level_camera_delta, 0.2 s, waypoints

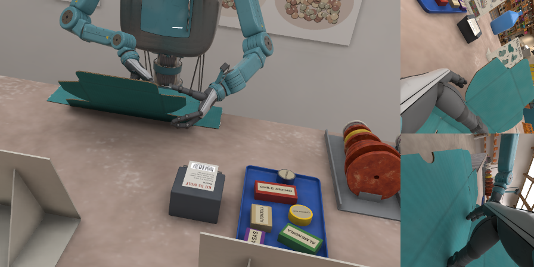R -134 730 1461, -17 74 -66, 95 -5 -30, 96, tips 15 -10 123, 21 97 126, 4 106 126. L -1 655 1307, -99 -2 -14, -10 -62 78, 96, tips 15 12 123, 21 -105 124, 4 -106 126. Base. Camera 747, 6 50 87, 99 -12 0

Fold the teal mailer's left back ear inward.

R497507499503501501486t505502501i502496501m501500500 L512507504489511489500t500500500i500500500m500500500 B500500500
